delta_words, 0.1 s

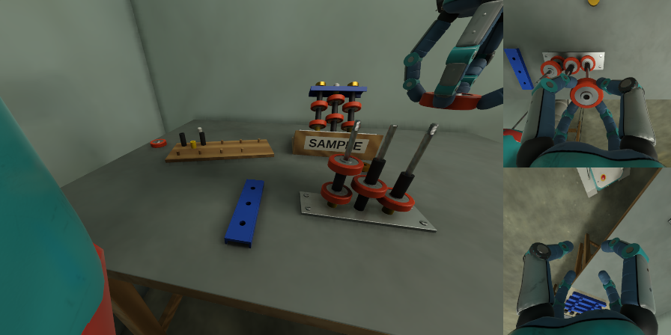R 398 -3 -87, 0 100 0, 42 0 91, 57, tips 0 -35 123, 35 0 123, 0 35 123, -35 0 123. L 232 23 211, -1 100 0, 83 0 56, 41, tips 0 27 122, 28 0 123, 0 -28 123, -27 0 123. Base. Head 44 30. Camera 215, 0 50 87, 100 0 0

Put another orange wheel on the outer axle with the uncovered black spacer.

R right 0 open 1t500500500i500500500m500500500r500500500 L down 9 tipaway 0 close 15t500487495i480500492m501519492r519500492 B500500500
